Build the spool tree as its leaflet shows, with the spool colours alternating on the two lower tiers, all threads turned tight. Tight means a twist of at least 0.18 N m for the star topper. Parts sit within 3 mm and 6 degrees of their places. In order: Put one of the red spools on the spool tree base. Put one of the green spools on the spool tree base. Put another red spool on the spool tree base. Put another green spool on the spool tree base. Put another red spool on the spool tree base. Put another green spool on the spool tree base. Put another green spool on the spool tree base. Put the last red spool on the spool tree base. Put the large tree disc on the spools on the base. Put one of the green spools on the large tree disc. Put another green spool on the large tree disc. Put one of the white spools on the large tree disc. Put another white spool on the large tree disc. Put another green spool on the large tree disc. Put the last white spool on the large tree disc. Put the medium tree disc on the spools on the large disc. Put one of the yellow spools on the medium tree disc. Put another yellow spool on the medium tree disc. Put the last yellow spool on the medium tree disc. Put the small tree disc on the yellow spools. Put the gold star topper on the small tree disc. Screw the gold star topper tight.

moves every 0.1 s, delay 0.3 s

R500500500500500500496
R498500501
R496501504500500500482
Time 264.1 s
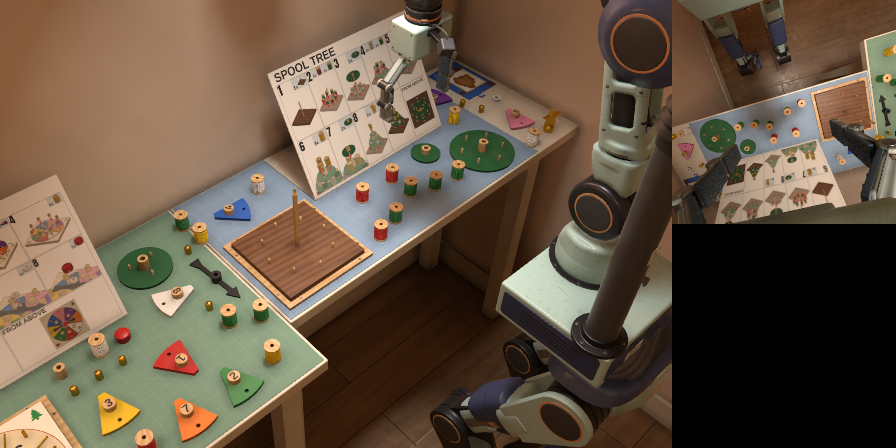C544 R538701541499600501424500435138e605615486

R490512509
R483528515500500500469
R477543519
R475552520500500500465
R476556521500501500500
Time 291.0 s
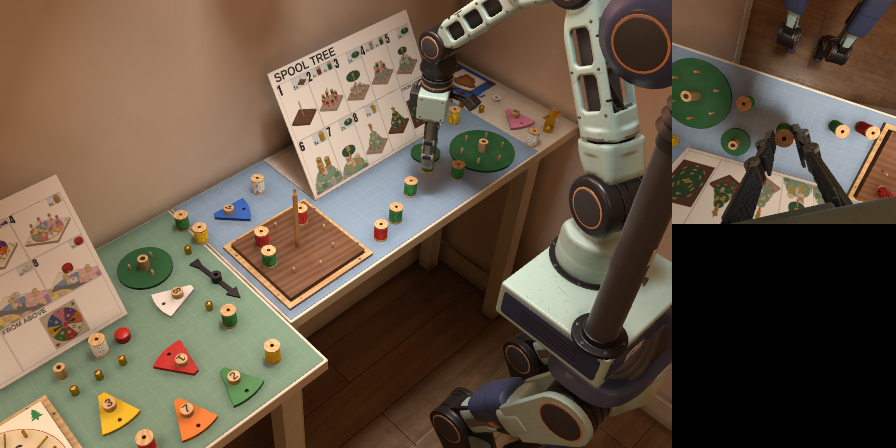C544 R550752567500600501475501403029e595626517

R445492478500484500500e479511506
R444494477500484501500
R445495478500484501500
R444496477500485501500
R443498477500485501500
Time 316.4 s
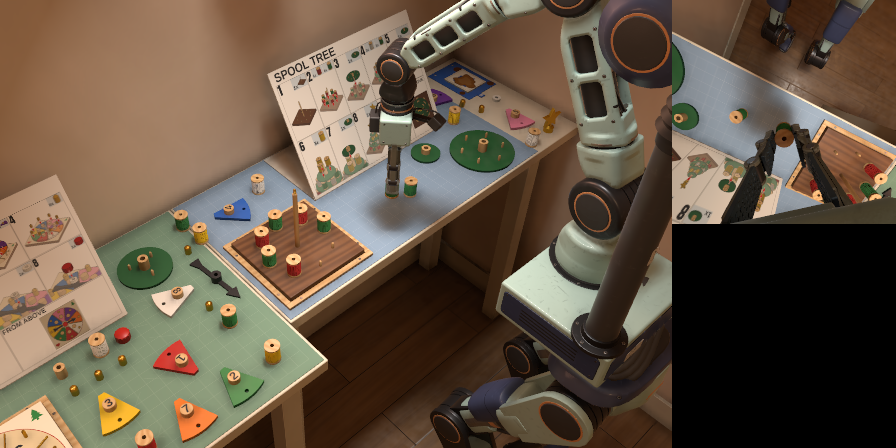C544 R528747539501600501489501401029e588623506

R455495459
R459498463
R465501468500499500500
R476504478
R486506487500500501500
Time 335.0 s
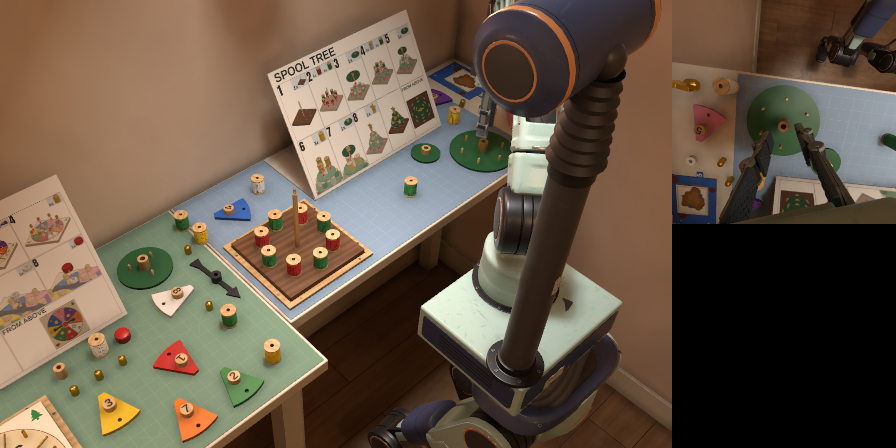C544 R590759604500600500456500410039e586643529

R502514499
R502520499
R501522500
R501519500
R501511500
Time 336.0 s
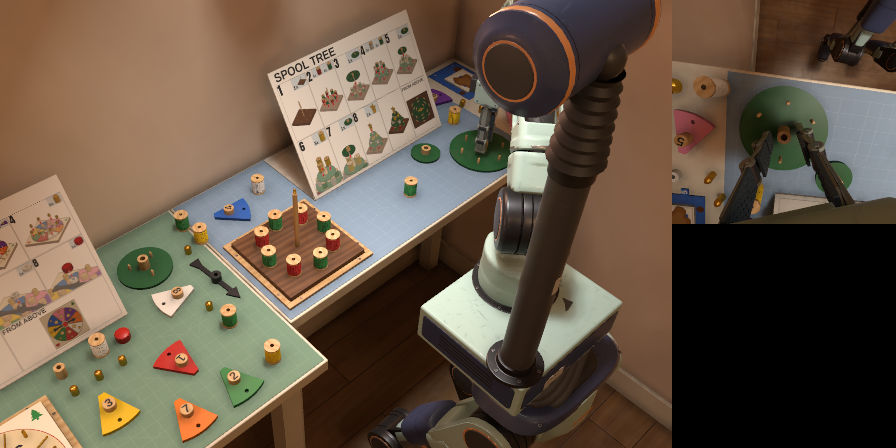C544 R591770603500600500457500410039e587648533

hold
R500501500
hold
hold
hold
R500499500500500500492
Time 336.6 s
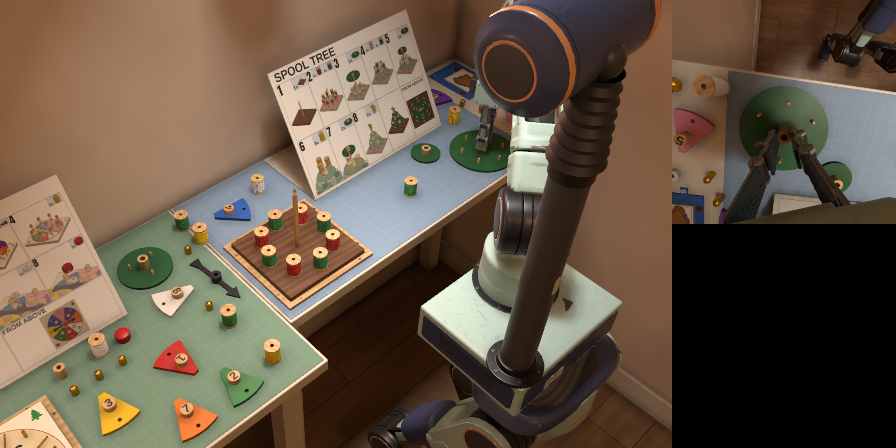C544 R591770603500600500457500410020e587648533

R500492500
R498484499
R492477494
R483473488
R471470479
R461469471
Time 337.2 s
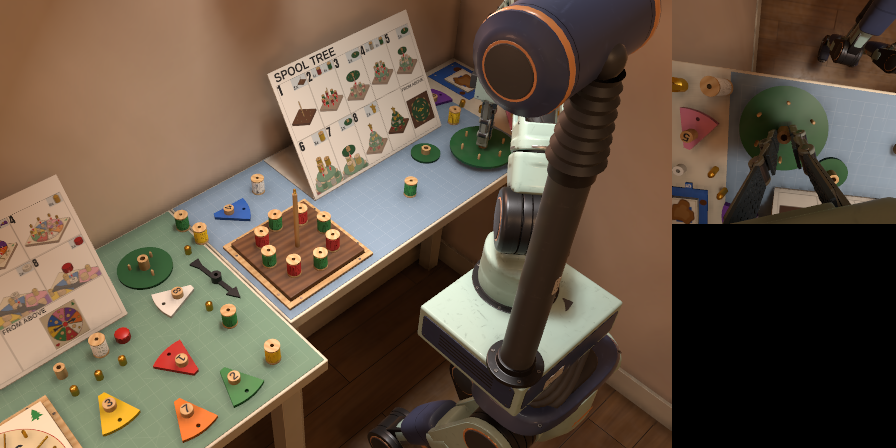C544 R590766603500600500457500410020e587646532

R456470466
R455471465
R455473465
R454475465
R453475465499500500500
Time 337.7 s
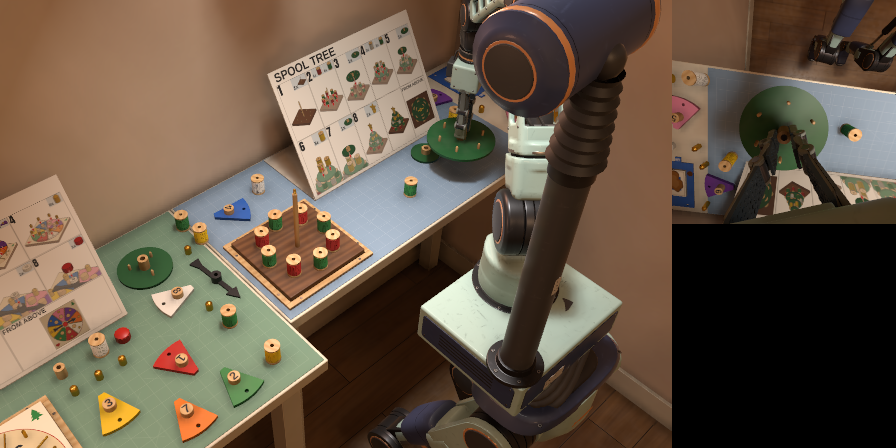C544 R572749589500600501457501410020e579632518

R454476466
R454477465
R453477465
R453477464
R452478464
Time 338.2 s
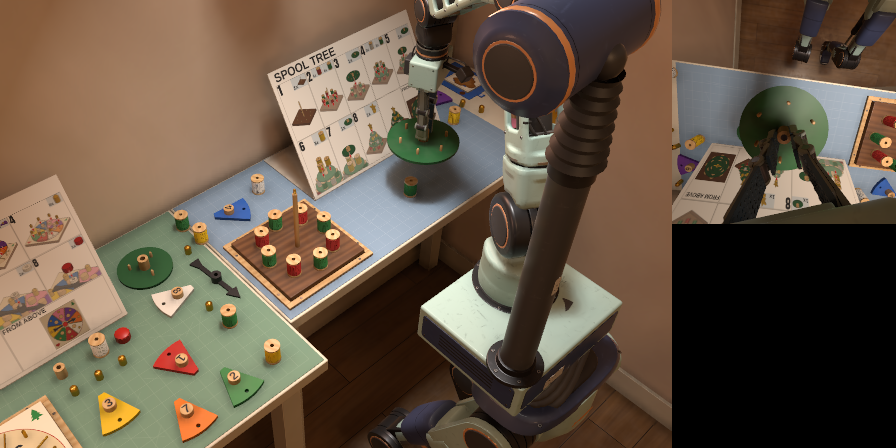C544 R546736569500600501457501410020e572622499

R453480465
R453481465
R455484466
R459487470500501500500
R471495478
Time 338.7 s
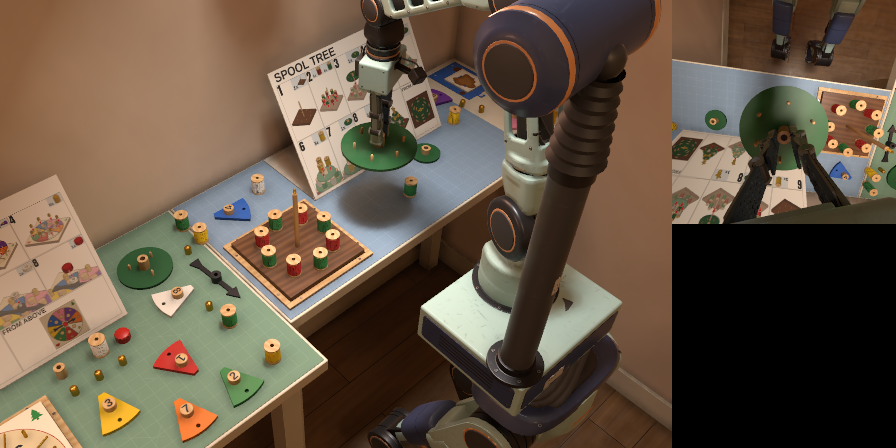C544 R521724550500600501457501410020e568617486

R482502487
R493505495
R498504499
hold
R500501500
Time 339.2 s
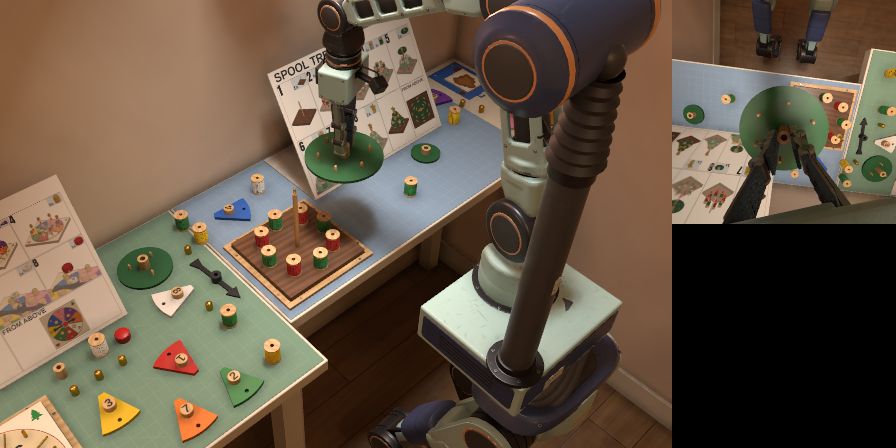C544 R505721537500600500456501410020e565617483

R500501500
hold
hold
hold
R494499496
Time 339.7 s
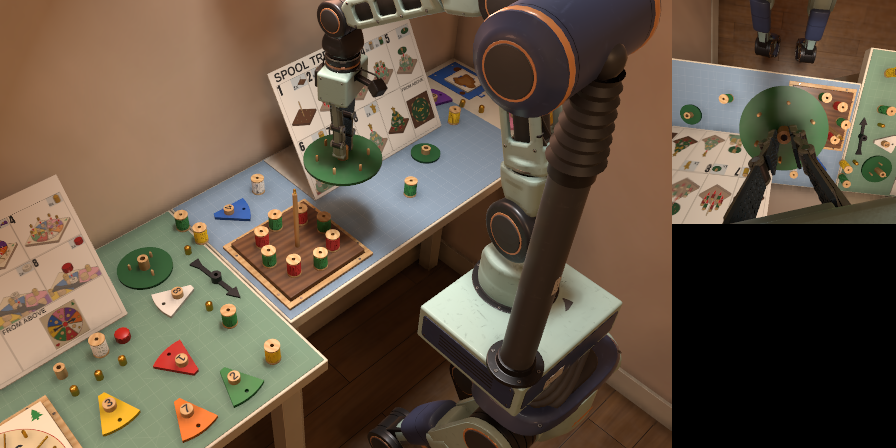C544 R504722537500600500456500410020e564617483

R486499491500499500500
R477499483
R470500477
R466500475500499500500
R466500476
R473501480
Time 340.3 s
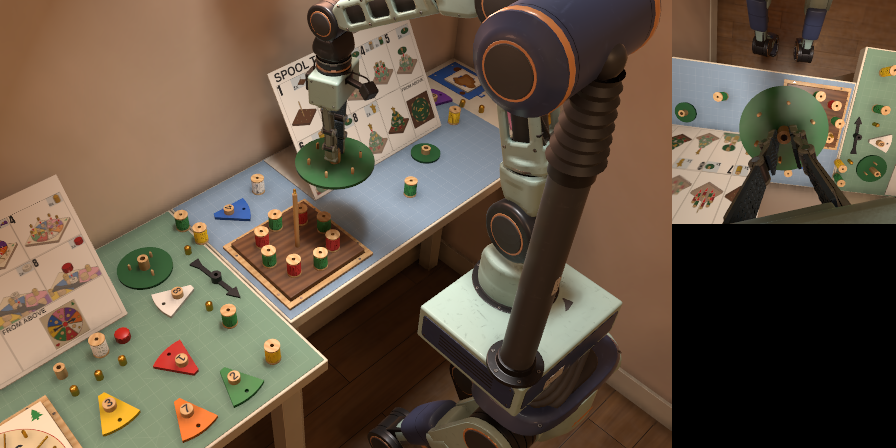C544 R499722533500600500457500410020e562617483

R481502485
R487503490
R491504493
R496507496
R499509499
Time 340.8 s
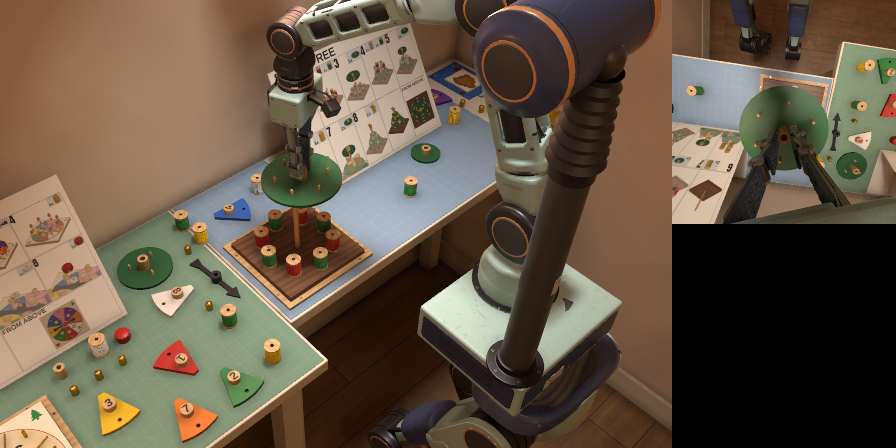C544 R483722521501600500458500409020e556619485

R500511500
R500510500
R500510500
R500511500
R500515500
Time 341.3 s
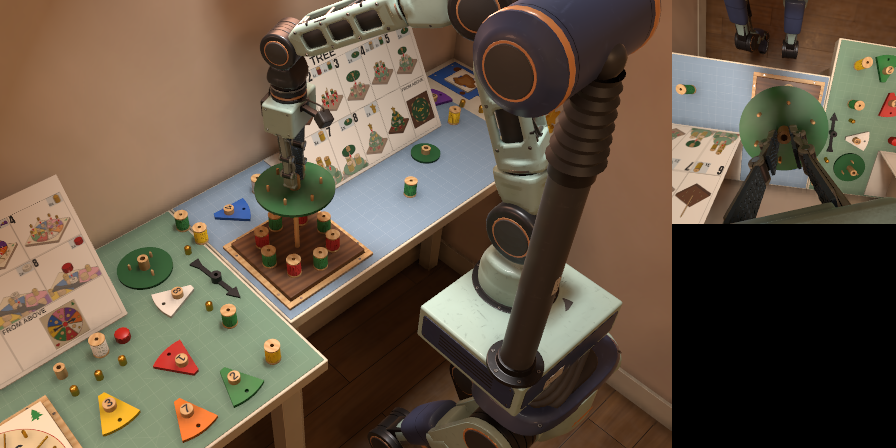C544 R481726519500600500458500409020e553620486

R500521500
R501527500
R501532500e491508513
R501534500
R501532500
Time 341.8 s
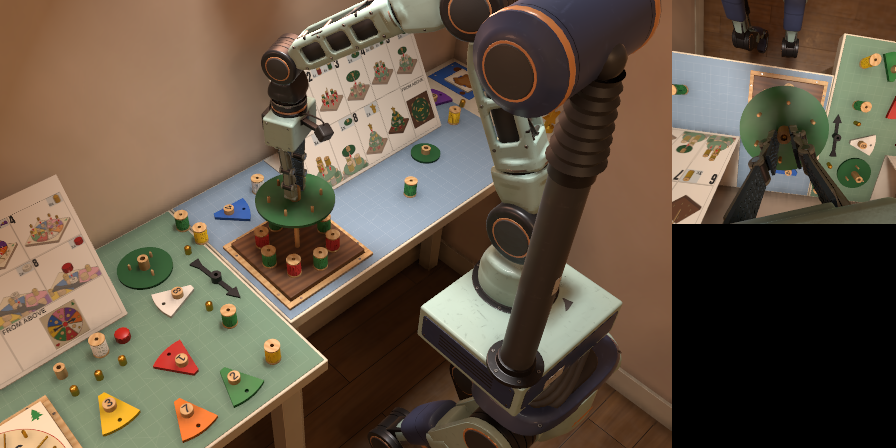C544 R481734519500600500458500409020e551622488

R501527500
R501520500
R501514500
R501509500
hold
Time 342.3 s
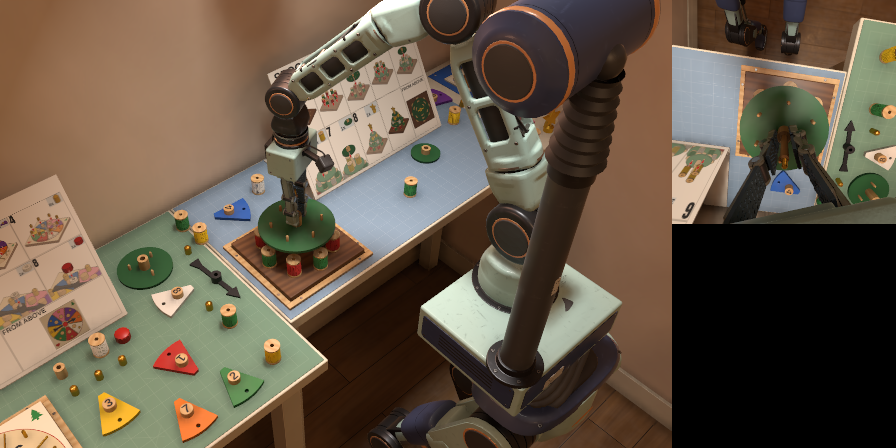C544 R481752519500600500458500409020e544627495

hold
R501501501500500500518
hold
hold
R499499500
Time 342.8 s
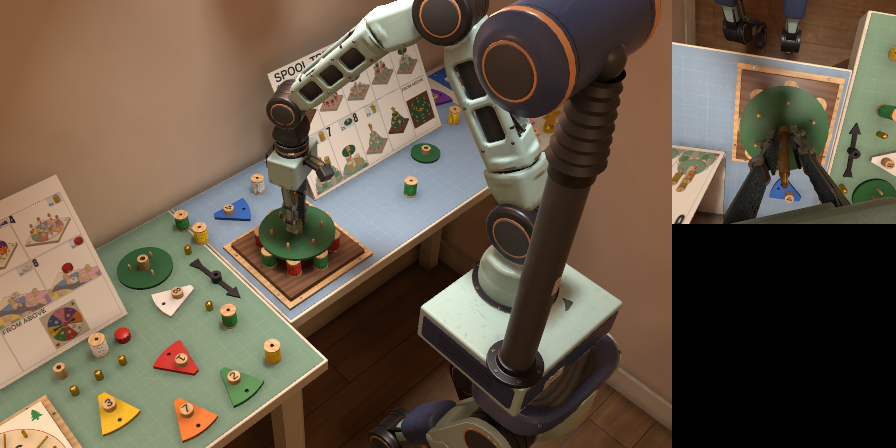C544 R481756519500600500458500409020e543628496

R499492499
R501482499500500500508
R507469497
R513462492
R517468481
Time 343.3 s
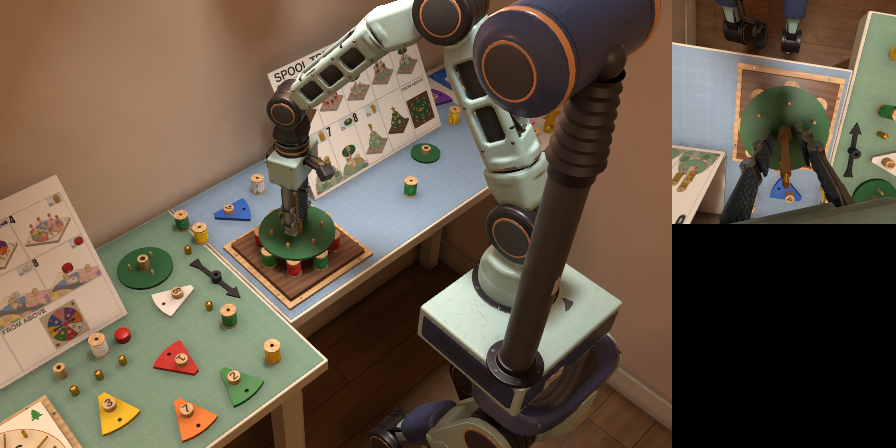C544 R481755519500600500458500409038e543628496

R516483470
R502498459500499499500
R486508452
R472514453
R463516456
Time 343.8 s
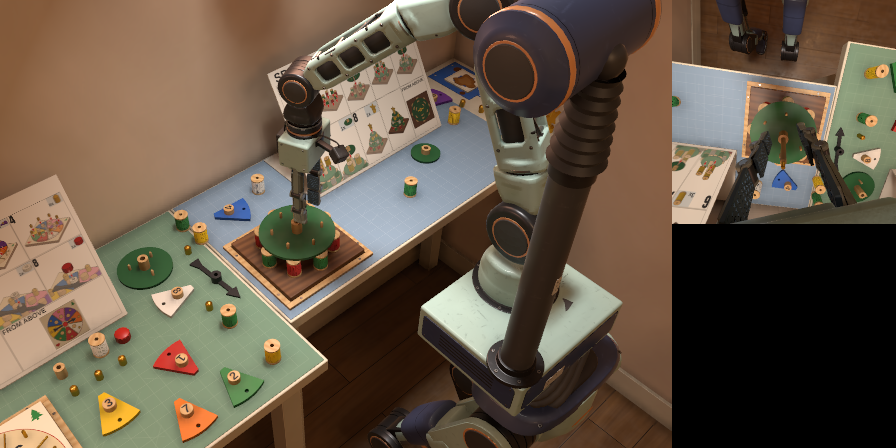C544 R487740511499600500458500409046e555620484

R456517459499499500500
R453517462
R452517466
R454516470
R463516478
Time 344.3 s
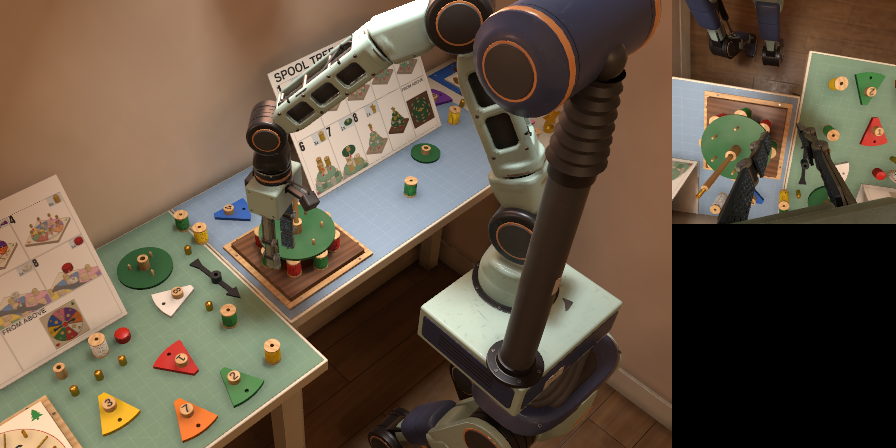C544 R472746487501600500459501409046e542624482

R475514487500500501500
R487509494
R496505498
R500503501
hold
